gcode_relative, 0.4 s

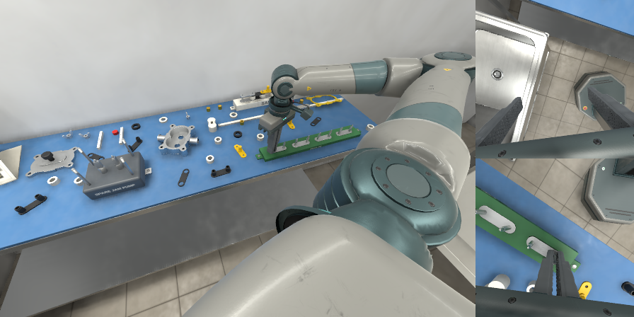R 369 -486 31, 0 0 -100, 1 100 0, 7. L 451 474 307, 0 0 -100, 0 -100 0, 128. Base. Head -44 49. Camera 108 -55 546, 46 -45 -76, -70 -72 0

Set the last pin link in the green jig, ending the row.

T1 G91 G1 X-0.1 Y-1.1 Z0.5 A0.0 B0.1 C0.0 S36.7
